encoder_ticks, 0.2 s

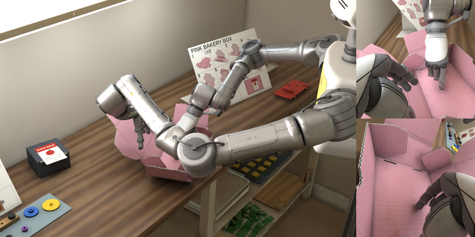R joints 57 46 -78 114 48 -45 28, 573 -36 18, 0 0 -100, 50 87 0, 47, tips 11 7 134, 16 94 135, 7 47 79, -11 44 70. L joints 64 33 -37 71 100 -94 -35, 674 113 160, -33 0 -94, -6 100 2, 89, tips 10 3 134, 25 -104 136, 7 -100 135, -11 -104 132. Torso joints 769. Base. Camera 223 1409 1063, 22 -83 -52, -96 -26 2
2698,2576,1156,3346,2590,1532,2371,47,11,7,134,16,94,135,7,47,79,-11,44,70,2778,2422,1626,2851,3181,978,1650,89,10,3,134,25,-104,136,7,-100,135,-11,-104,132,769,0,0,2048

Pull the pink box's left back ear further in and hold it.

2687,2572,1151,3334,2583,1539,2368,51,10,5,134,16,97,135,7,47,79,-11,44,70,2771,2422,1625,2857,3178,982,1650,77,10,0,134,25,-95,135,7,-90,135,-11,-94,132,768,0,0,2048
